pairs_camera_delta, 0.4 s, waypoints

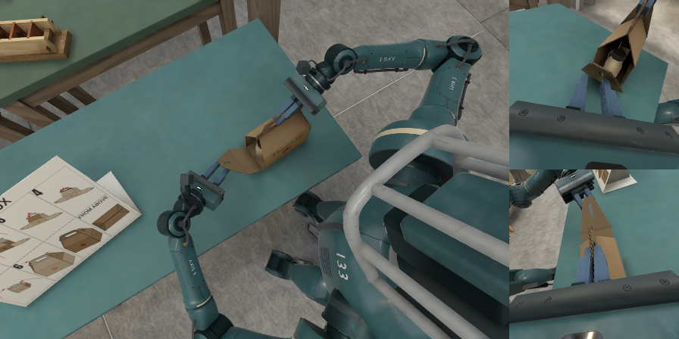R 66 -137 705, -69 64 35, -59 -77 24, 3. L -93 -6 740, 48 -65 59, 86 49 -16, 21. Base. Camera 833, -4 -26 -96

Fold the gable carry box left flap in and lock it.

R: position x=-5 y=+4 z=+2 rotation rx=+0.3 ry=+1.2 rz=-0.3 grip=-3 | L: position x=+52 y=-41 z=-15 rotation rx=+0.2 ry=+1.1 rz=+2.9 grip=+1 | base forward=+0 left=+0 turn_left=+0.0
